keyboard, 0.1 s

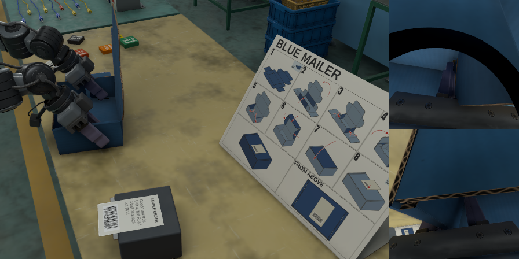R -227 604 773, 57 82 8, -24 7 97, 37. L -270 618 993, 55 82 13, -23 0 97, 7. Base. Camera 1489, 0 60 80, 100 0 0

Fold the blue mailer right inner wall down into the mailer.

R> d1 s1 k1 x26 L> x7
